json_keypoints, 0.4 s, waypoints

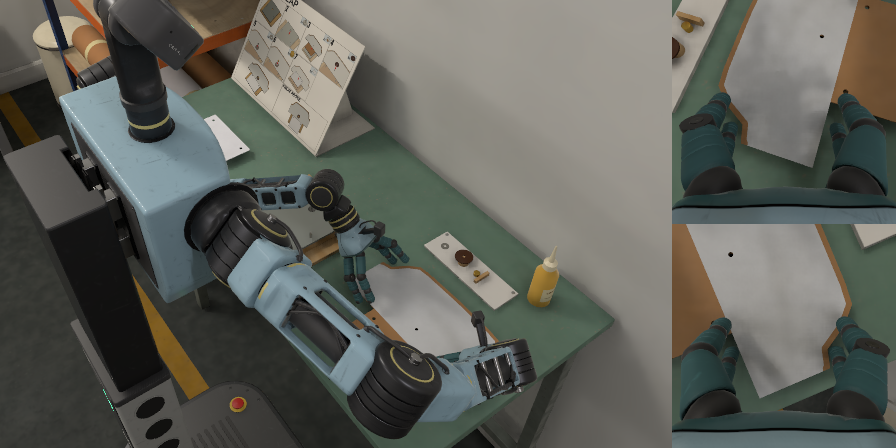R 407 -399 877, 20 49 -85, 92 -38 -1, 109, tips 19 -63 131, 19 62 131, -19 62 131, -19 -62 131. L 403 -143 884, 20 -61 -77, -95 -31 0, 111, tips 19 64 131, 19 -64 131, -19 -64 131, -19 64 131. Base. Camera -197 -825 2004, 40 56 -73, 81 -58 0
{"right": {"points": [383.4, -458.1, 978.5, 347.8, -374.3, 877.2, 466.9, -423.7, 876.6], "thumb": [18.6, -62.6, 131.1], "index": [18.6, 62.5, 131.2], "middle": [-18.6, 62.4, 131.0], "ring": [-18.6, -62.5, 130.9]}, "left": {"points": [379.1, -70.1, 976.5, 340.1, -163.8, 884.7, 465.0, -122.9, 884.0], "thumb": [18.6, 64.0, 131.1], "index": [18.6, -63.6, 131.2], "middle": [-18.6, -63.6, 131.2], "ring": [-18.6, 63.7, 131.2]}, "base": [0.0, 0.0, 0.000]}

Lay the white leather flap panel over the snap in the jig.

{"right": {"points": [382.8, -458.1, 974.9, 357.6, -378.4, 873.6, 456.2, -419.5, 873.0], "thumb": [18.6, -50.2, 133.1], "index": [18.6, 45.0, 134.1], "middle": [-18.6, 45.0, 133.7], "ring": [-18.6, -44.3, 133.8]}, "left": {"points": [377.0, -70.5, 965.8, 339.4, -163.8, 873.0, 464.5, -122.7, 874.3], "thumb": [18.6, 64.2, 131.1], "index": [18.6, -64.0, 131.1], "middle": [-18.6, -64.0, 131.1], "ring": [-18.6, 63.9, 131.1]}, "base": [0.3, 0.3, 0.000]}
